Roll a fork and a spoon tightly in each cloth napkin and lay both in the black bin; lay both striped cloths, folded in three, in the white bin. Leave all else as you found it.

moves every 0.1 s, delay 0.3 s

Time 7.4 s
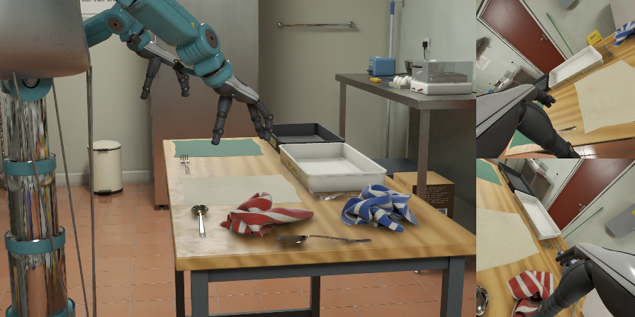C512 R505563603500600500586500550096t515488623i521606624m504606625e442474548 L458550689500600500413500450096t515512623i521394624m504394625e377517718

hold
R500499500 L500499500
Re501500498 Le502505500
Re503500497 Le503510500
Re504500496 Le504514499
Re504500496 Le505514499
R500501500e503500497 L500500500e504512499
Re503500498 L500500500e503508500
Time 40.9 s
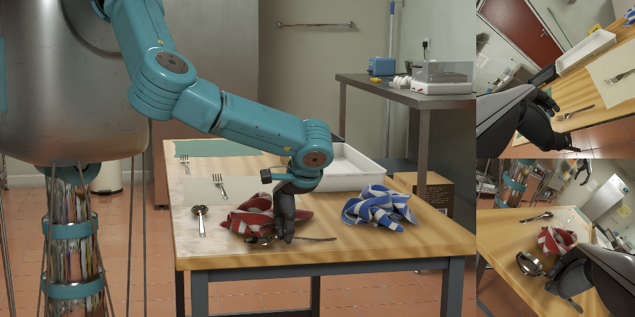C512 R526603562500600501480499598005t515537624i521557625m504557625e472527524 L443559717499600500412499453045t515483624i521423625m504423625e363550721

Rt501509496i500496498m501498498
Rt501511496i500495498m501497498
Ri500494498m500496498
hold
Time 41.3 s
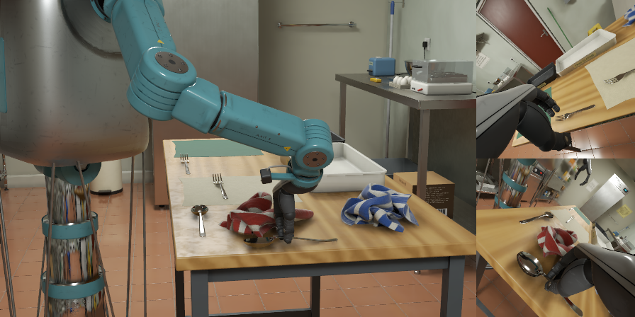C512 R526603562500600501480499598003t515537625i521555626m504556626e472527524 L443559717499600500412499453045t515483624i521423625m504423625e363550721

hold
R500496501
R501491501
R501489501
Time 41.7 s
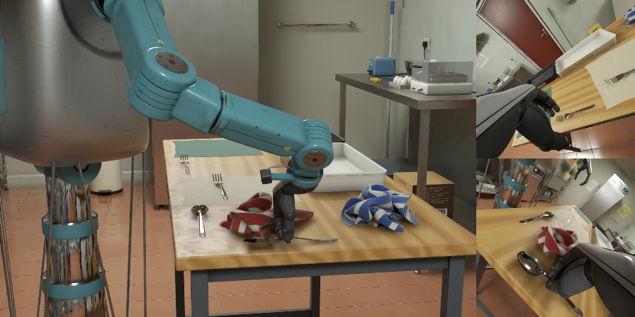C512 R526603562500600501480499598002t515539624i522555626m504556625e472527524 L443559717499600500412499453045t515483624i521423625m504423625e363550721

R500489501
R500489501
R500489500
R501489500
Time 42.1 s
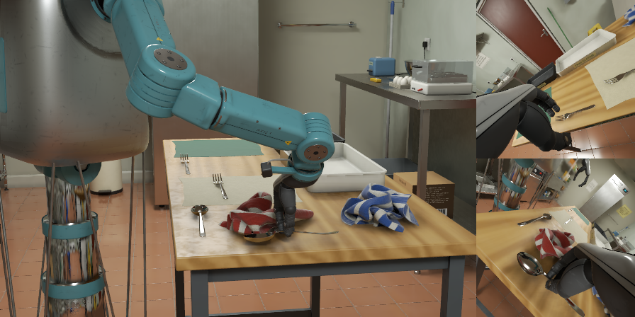C512 R526599563500600501480499598002t515539624i522555626m504556625e472525523 L443559717499600500412499453045t515483624i521423625m504423625e363550721

R501488502500501500500
R505481509500506500500
R509475517500512500500
R509475526500514500500
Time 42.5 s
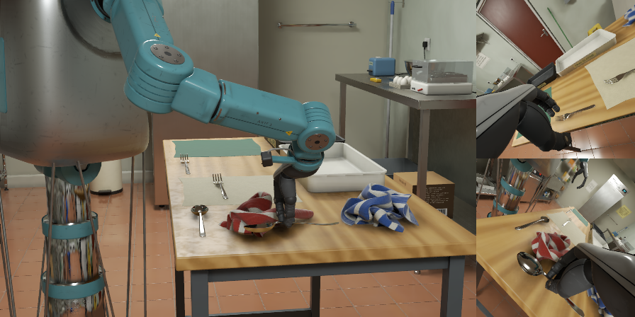C512 R527595563500600500480500598002t515539624i522555626m504556625e471523522 L443559717499600500412499453045t515483624i521423625m504423625e363550721

R507479533500515501500e503495498
R506483537500516500500e505496499
R505486540500516500500i499493497e506498501
R502489542501516500500e509499503
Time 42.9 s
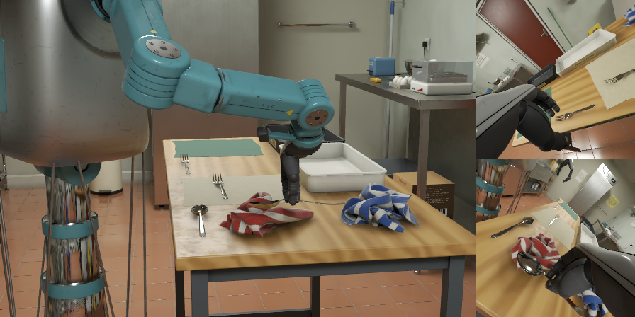C512 R530585573500600500499500600002t515538624i522555626m504556625e471521521 L443559717499600500412499453045t515483624i521423625m504423625e363550721

R500491543501516500500e512500504
R499493544500517500500e514502506
R497495545500517500500
R495496545501517500500
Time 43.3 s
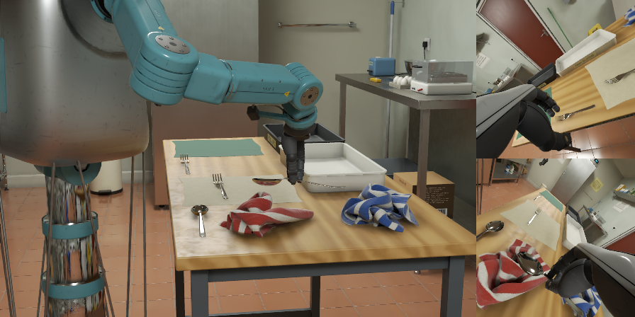C512 R532580590500600500522500598001t515538624i521555625m504555625e475520522 L443559717499600500412499453045t515483624i521423625m504423625e363550721

R493498544501517501500
R492499544501517500500e512528523
R490501543500517500500e507537530
R488502543500517500500
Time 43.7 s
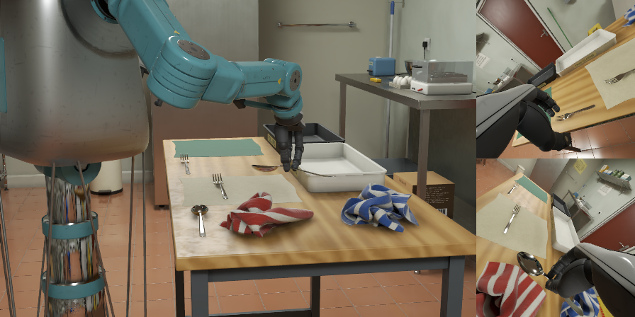C512 R530578609499600500545500589001t515538624i521555625m504555625e482524527 L443559717499600500412499453045t515483624i521423625m504423625e363550721

R487502542501517500500
R486503541501517500500
R484504539500516500500
R483505537500515500500
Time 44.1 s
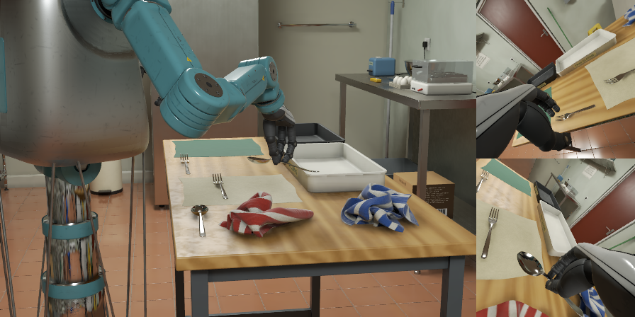C512 R525579628499600500565500576001t515538624i521555625m504555625e485541542 L443559717499600500412499453045t515483624i521423625m504423625e363550721

R482505535500515500500
R480506533500515500500
R479507532500514499500
R479508529500513499500
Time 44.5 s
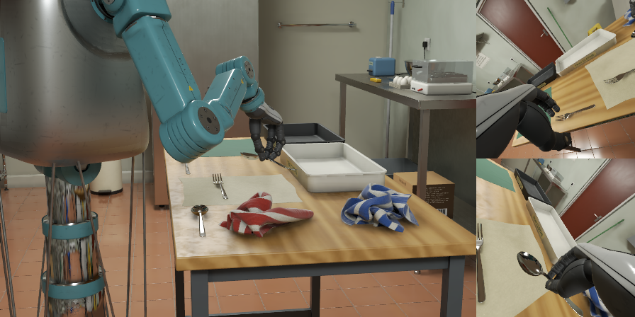C512 R518581644499600500581501559001t515538624i521555625m504555625e481555562 L443559717499600500412499453045t515483624i521423625m504423625e363550721

R479509526500513500500
R478509524500512500500
R478509522500512500500e487505527
R479510519500511500500e495502521
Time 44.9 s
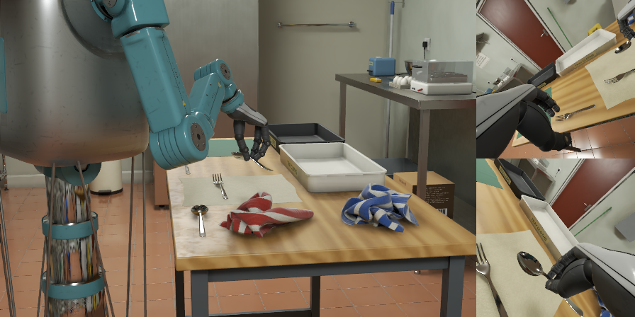C512 R510584656500600500591500541001t515538624i521555625m504555625e473562579 L443559717499600500412499453045t515483624i521423625m504423625e363550721

R481511516500510500500e493502519
R482511513500509500500e487502517
R482511510500509500500
R484511508500508500500
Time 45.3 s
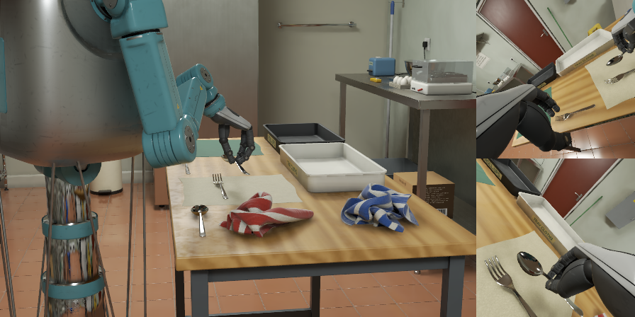C512 R501589665500600500597500525001t515538624i521555625m504555625e468563589 L443559717499600500412499453045t515483624i521423625m504423625e363550721

R487511505500506500500
R493507503
R498503501500501500500
R500500500
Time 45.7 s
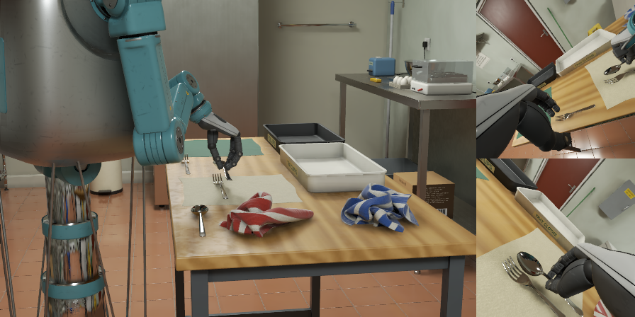C512 R494593668500600500599500514001t515538624i521555625m504555625e462564594 L443559717499600500412499453045t515483624i521423625m504423625e363550721

hold
R500500500
R500504500
R501508500
R501511500
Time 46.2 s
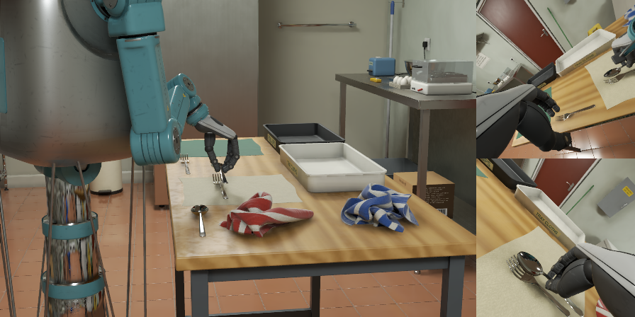C512 R494594669500600500599500513001t515538624i521555625m504555625e461564594 L443559717499600500412499453045t515483624i521423625m504423625e363550721

R501511500
R500510500
R500509500
R500507500
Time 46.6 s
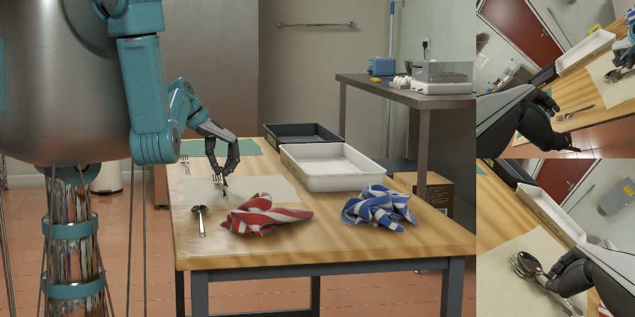C512 R494598669500600500599500513001t515538624i521555625m504555625e461564594 L443559717499600500412499453045t515483624i521423625m504423625e363550721

R500505500t501507498i499495498
Rt500502500i500498500m500499500
Rt500499500i500501500m500501500
Rt500499500i500501500m500502500
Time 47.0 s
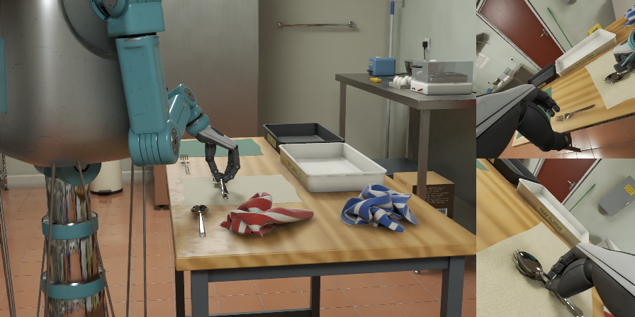C512 R494601669500600500599500513001t515538624i521555625m504555625e461564593 L443559717499600500412499453045t515483624i521423625m504423625e363550721

Rt500499500i500502500m500502500
Rt500498500i500502500m500503500
Rt500495500i500506500m500506500
Rt500494500i500507500m500506500
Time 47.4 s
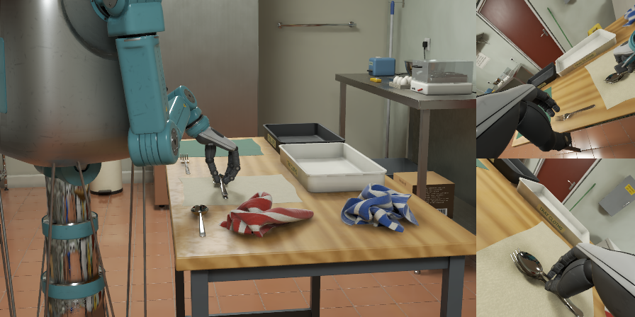C512 R494601669500600500599500513005t515536625i521556626m504557625e461564593 L443559717499600500412499453045t515483624i521423625m504423625e363550721

hold
Rt500497500
hold
hold
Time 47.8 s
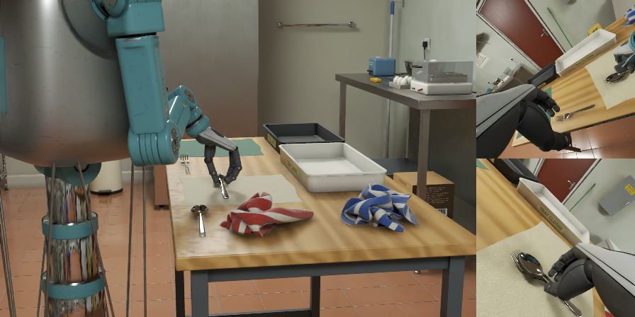C512 R494601669500600500599500513016t515531625i521562625m504563625e461564593 L443559717499600500412499453045t515483624i521423625m504423625e363550721

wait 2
R501488498500499500500t500495500i500505500m501505500
R502477496500498500500t500492500i500508500m501509500
R503472493500497500500e509499496
R504474489500496500500m500504500
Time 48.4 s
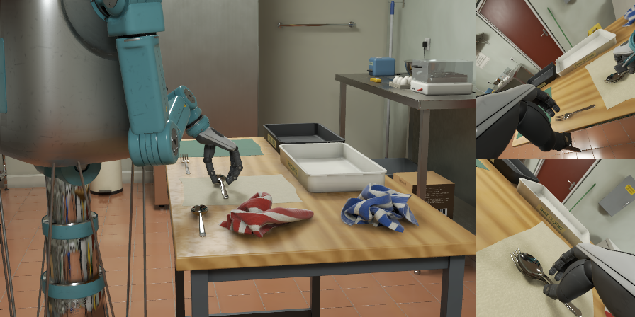C512 R494601669500600500599500514019t515529625i521564626m504564625e461564593 L443559717499600500412499453045t515483624i521423625m504423625e363550721

R506476485500496500500
R507479481500497500500t500499500
R508482479500497500500
R509485477499497500500
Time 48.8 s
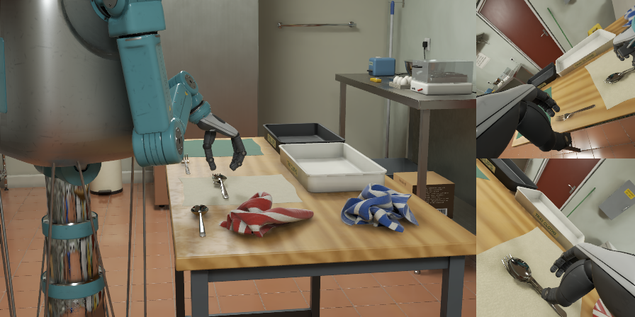C512 R495590665500600501598500518035t515522625i521572626m504572625e464564590 L443559717499600500412499453045t515483624i521423625m504423625e363550721

R509488476499496500500
R509491476500497500500
R506495485500498500500
R502498494
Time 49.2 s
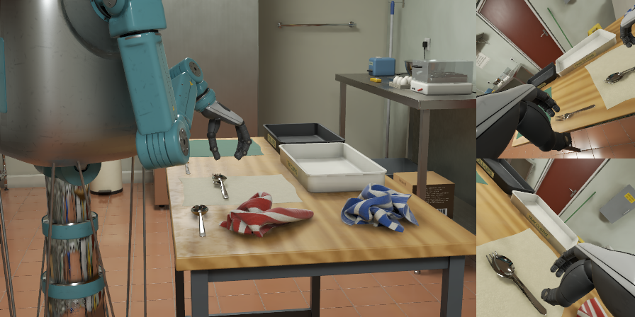C512 R499582656500600500597500523035t515522625i521572626m504572625e467563582 L443559717499600500412499453045t515483624i521423625m504423625e363550721

hold
hold
B500501499
B499503493
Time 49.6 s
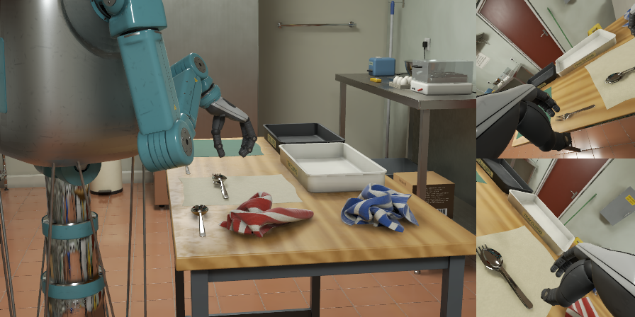C512 R501580650500600500597500526035t515522625i521572626m504572625e468563578 L443559717499600500412499453045t515483624i521423625m504423625e363550721

B499508481
B498513468
B497518456
B497523445
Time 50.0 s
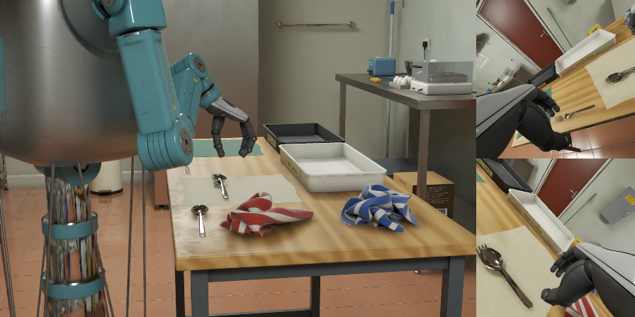C512 R500580649500600500597500524035t515522625i521572626m504572625e466563577 L444559717499600500411499454045t515483624i521423625m504423625e364550723

B497526436
B496528430
B496530427
B497531425
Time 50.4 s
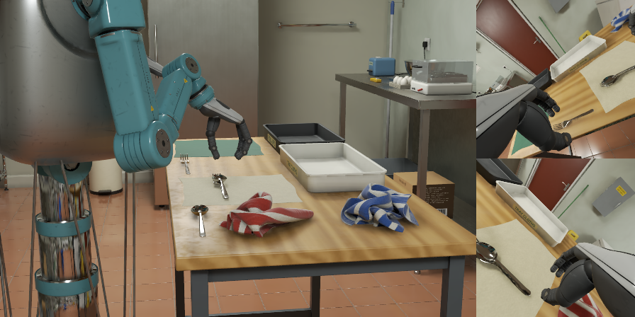C512 R496580642500600500600500510035t515522625i521572626m504572625e450563575 L450559717499600500406499467045t515483624i521423625m504423625e373550735

R500500501 B497530427
B497528431
B497525438
B497521446
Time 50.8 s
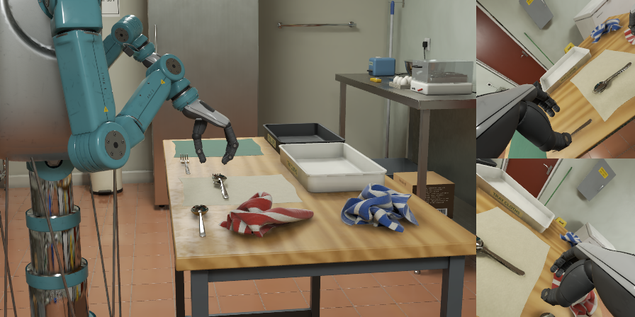C512 R488580631500600500599500487035t515522625i521572626m504572625e428563576 L460559714499600500401499489045t515483624i521423625m504423625e389550749

B497517457
B498513469
B499507482
hold
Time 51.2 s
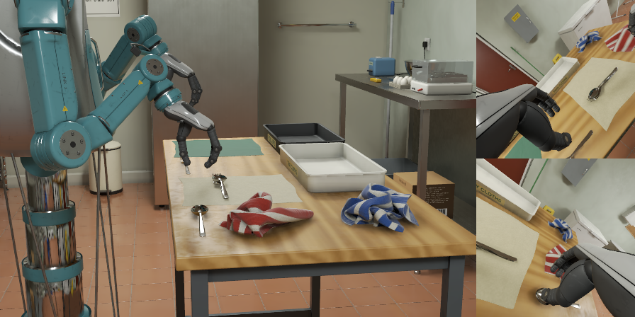C512 R480580623500600500595500470035t515522625i521572626m504572625e412563580 L467559710499600500400499507045t515483624i521423625m504423625e402550757

hold
hold
hold
hold
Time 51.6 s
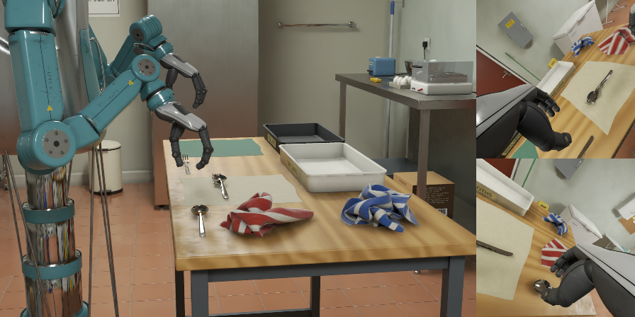C512 R477580622500600500594500465035t515522625i521572626m504572625e409563581 L469559709499600500401499512045t515483624i521423625m504423625e405550758

hold
hold
R500507507500494500500t500502500i500499500m500499500 L502514493500499500500t500496500i500504500m500504500
R500513514500488500500t501506499i500496499m500498499 L504529486500498500500t500495500m500505500
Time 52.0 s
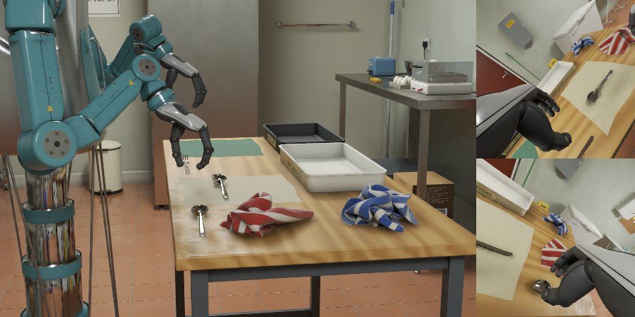C512 R478580622500600500594500466035t515522625i521572626m504572625e409563581 L469559709499600500401499512045t515483624i521423625m504423625e405550758

R500517517500484500500t500502500i500497500m500498500 L505536481500498499500i500504500m500505500
R500518517500484499500t500503500i500498500m500499500 L505537481500498499500t500496500i500504500m500505500
R500518518500484499500t500505499i500497500m500498500 L505538481500497499500i500504500m500503500
R500517518501484500500t500499500i500501500m500499500 L505537481500497499500t500499500i500501500m500501500
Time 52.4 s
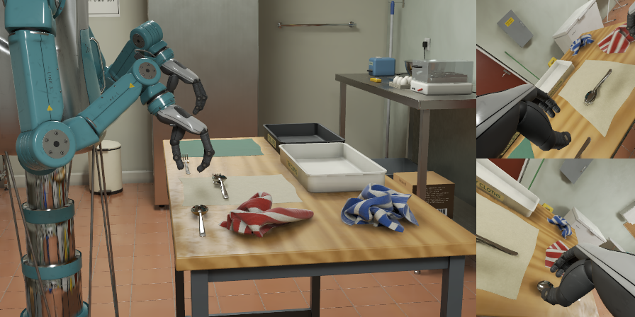C512 R478584625500600500597500476030t515525624i521570625m504571625e409562579 L470567705499600500400499510038t515480624i521427625m504427625e402553754

R501517517501484500500i500501500 L506536481500498499500t500491498i500505499m500503499
R500516517500485499500 L505535482499498499500t499500500i500500501m500501500
R500515516500486499500 L505532484499498499500t500494499i500504499m500502499
R500513514500487500500 L504528486500498499500t500503501i500499500m500499500
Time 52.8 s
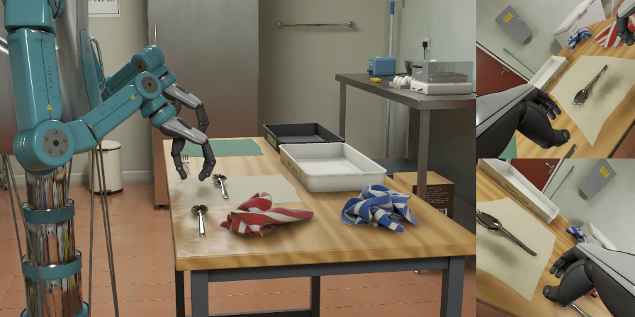C512 R478591633501600500600499500027t515527624i521568625m504569625e410562576 L472582697500600501400500506032t516477624i521430625m504430625e398558747

R501511511501489500500 L503524488500498499500t500502501i500499500m500499501
R501509509501492500500 L503519490
R500509505500496500500 L502514494
R499509502500498500500 L500510498
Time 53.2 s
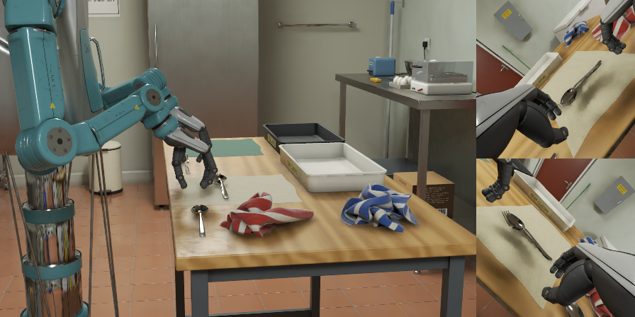C512 R478597639501600500598499520030t515524624i521569625m504570625e412561575 L474595691501600500400501503026t515474624i521432625m504432625e396560740

R499509501 L500509500
R500508500 L500509500
R500508500e501499498 L500508500
R500507500 L500507500
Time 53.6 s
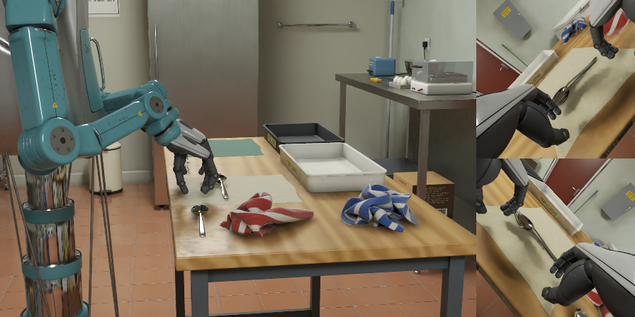C512 R478601641501600500597499526030t515524624i521569625m504570625e412561575 L475601688502600500400502502030t515476624i521431625m504431626e395561739

R500506500 L500505500
R500504500 L500504500
hold
hold
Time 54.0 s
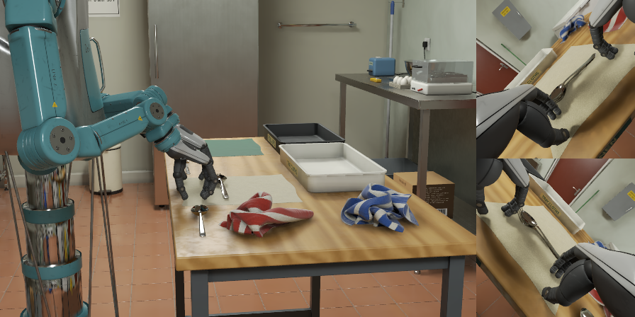C512 R478605641501600500597499526030t515524624i521569625m504570625e412561574 L475605688502600500400502502030t515476624i521431625m504431626e395561738

R501501500t500502500i500498500m500497500 L501501500t500497500i500502500m500502500
R502502500t501504500m500499500 L502501500t501494499i500503499m500503499
R503502500t501510498i500494499m500497499 L503501500t501488497i500507498m500504498
R503502500t502517496i499490497m500496498 L503501500t501484496i500509498m500506498
R503501501t501515496m500495498 L503501500t501488497m500504499
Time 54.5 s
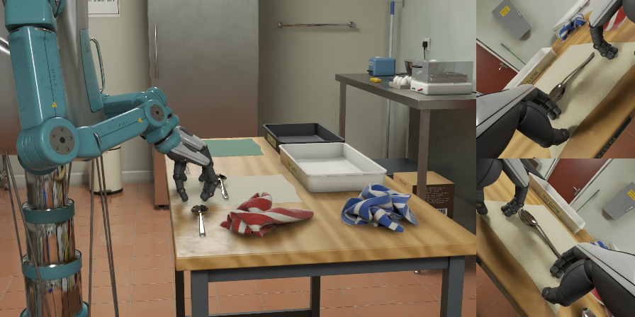C512 R478605641501600500597499526029t515524624i521568625m504568625e412561574 L475605688502600500400502502028t515475624i521432625m504432626e395561738

R503500501i500494498m500496499 L503500500t500496499i500502500
R503500501t500504499 Lt499507503i500497502m500501501
R503500500t500502500i500498500m500498500 L502500500t499507504i500498503m500502502
R502500500t500502500i500498500m500498500 L503500500t499504503i500500502
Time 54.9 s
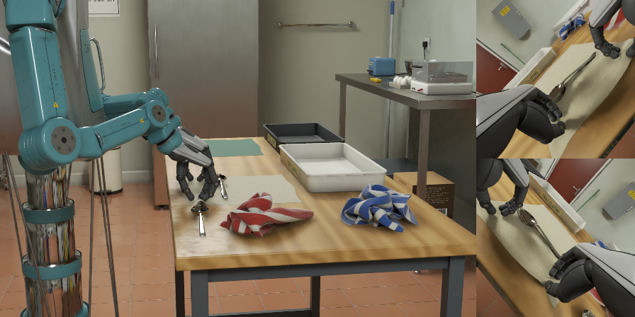C512 R479605642501600500597499526006t516540621i520559623m504564623e413561575 L476605688502600500400502502005t516460621i521441623m504437624e396561738

R502500500t500503499i500498500m500498500 L503500501t500498501i500504500m500504500
R503500501t500503499i500497500m500497500 L502501501t500495500i500506500m500505500
L502501501t500494500i500506500m500505500
Rt500503500i500497500m500498500 Lt500495500i500505500m500505500
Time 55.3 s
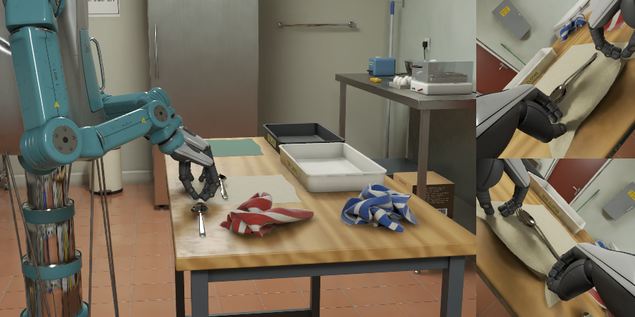C512 R480605642501600500597499526001t516542620i521556622m504561623e413561575 L477605688502600500400502502011t515466624i521440626m504439626e397561738

R500500500i500497499m500498500 Lt500495500i500506500m500505500
Rt500504499i500496499m500498500 Lt500493500i500506499m500505500
Rt500504499m500498500 Lt500493500i500506499m500505500
Rm500498500 Lt500493499m500505500
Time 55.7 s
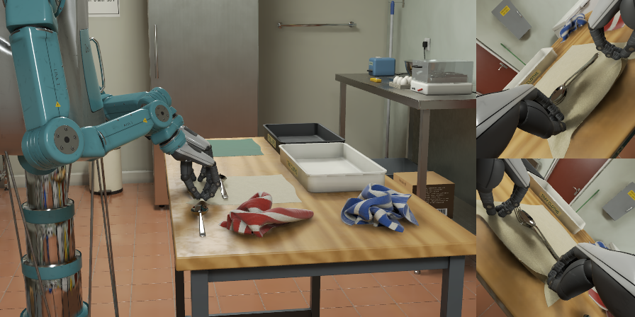C512 R481605642501600500597499526000t516544620i521554623m504558623e414561576 L477605688502600500400502502000t515461625i521446626m504446625e397561738

Rt501504499i500496499 Lt500492497i499507498m500504499
Rm500498500 L501502501t501484495i499510496m500505498
Rt501505499i499495499 Lm500503498
L500499500t501497499i500497500m500492501e503499502
